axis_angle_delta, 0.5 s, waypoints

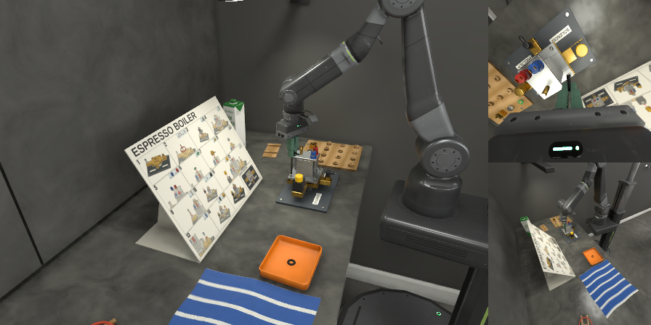R 489 41 155, 0 0 -100, 35 94 0, 4. Base. Camera 86 998 664, 47 -75 -46, -86 -51 -4

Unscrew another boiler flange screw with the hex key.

position: 0.0 0.0 1.3; rotation: 0.00 -0.01 1.00 23.6; gripper: 0.0
base: 0.0 0.0 0.0
